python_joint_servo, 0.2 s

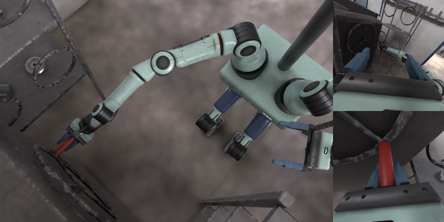R joints 34 72 59 36 62 -19 16, 675 -445 683, 85 -26 -46, 0 -87 48, 30. L joints -8 -33 -14 126 63 61 85, 236 134 1088, 49 -86 -12, -85 -51 16, 94. Torso joints 161. Camera 566 13 1880, -22 -20 -95, -68 73 1
right.servo_j([0.590, 1.256, 1.029, 0.633, 1.082, -0.325, 0.279])
right.gripper.move(0.030)
left.servo_j([-0.140, -0.575, -0.245, 2.193, 1.103, 1.072, 1.488])
left.gripper.move(0.094)
torso.move(0.161)

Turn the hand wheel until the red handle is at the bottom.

right.servo_j([0.545, 1.367, 1.029, 0.624, 0.884, -0.334, 0.510])
right.gripper.move(0.000)
left.servo_j([-0.141, -0.575, -0.246, 2.192, 1.103, 1.074, 1.488])
